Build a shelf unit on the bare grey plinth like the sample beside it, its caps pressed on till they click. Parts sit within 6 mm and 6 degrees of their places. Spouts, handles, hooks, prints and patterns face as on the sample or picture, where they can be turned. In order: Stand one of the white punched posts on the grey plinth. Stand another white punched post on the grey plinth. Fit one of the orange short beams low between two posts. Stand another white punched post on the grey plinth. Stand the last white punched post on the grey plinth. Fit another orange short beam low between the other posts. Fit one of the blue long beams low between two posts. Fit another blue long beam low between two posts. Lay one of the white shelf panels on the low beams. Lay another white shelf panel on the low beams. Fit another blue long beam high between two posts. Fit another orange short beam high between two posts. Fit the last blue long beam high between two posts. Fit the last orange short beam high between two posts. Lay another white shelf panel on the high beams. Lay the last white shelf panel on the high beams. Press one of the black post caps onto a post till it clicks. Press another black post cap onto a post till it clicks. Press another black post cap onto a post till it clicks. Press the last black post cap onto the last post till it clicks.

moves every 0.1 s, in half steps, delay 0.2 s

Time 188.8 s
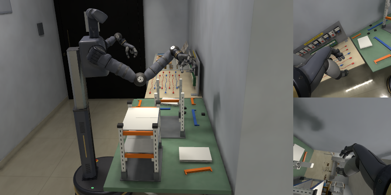C521 R555616656477551417591481464041t515519624i524575625m506574625r490540566l478539560e479636682 L457634863508598483400509504040t515481625i524426625m506425625r490460566l478461560e361626867

B500500455
R499500496 L502500498 B500500448
B500500442
R498500498 B500500436
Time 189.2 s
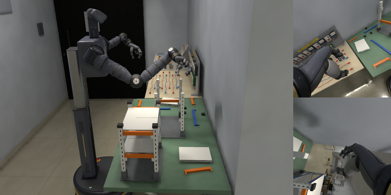C521 R544617636468551420586481453041t515519624i524575625m506574625r490540566l478539560e470637671 L471635853506598482402509516040t515481625i524426625m506425625r490460566l478461560e377626870

R498500498 L500498498 B500500430
B500500426
B500500422
R498500498 L500500498 B500500420
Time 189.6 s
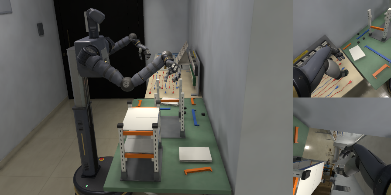C521 R519617607452551428575481437041t515519624i524575625m506574625r490540566l478539560e453637655 L491634834502598481407509535040t515481625i524426625m506425625r490460566l478461560e403625869

B500500418
B500500418
B500500418
B500500419
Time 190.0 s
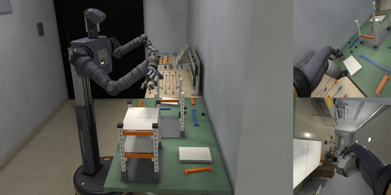C521 R482617579437551442558481421041t515519624i524575625m506574625r490540566l478539560e430637641 L510635806497598482418508556040t515481625i524426625m506425625r490460566l478461560e433625861

B500500422
B500500425
B500500430
B500500435
